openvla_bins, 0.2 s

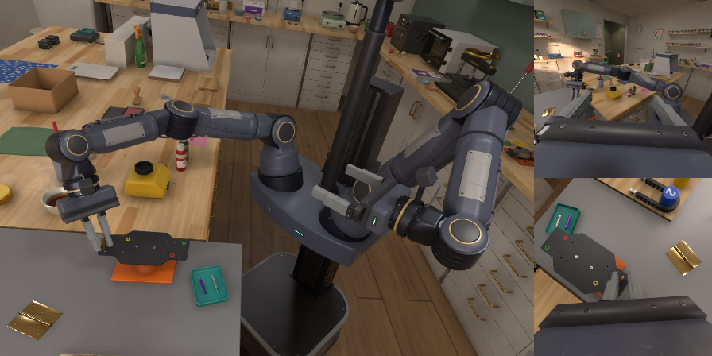R -370 147 758, 21 95 23, -74 31 -59, 15. L 132 6 640, -74 -42 52, 66 -34 67, 110. Camera 702, 14 -80 -59

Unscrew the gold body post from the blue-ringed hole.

128 128 128 122 164 154 35 128 128 128 128 128 128 255
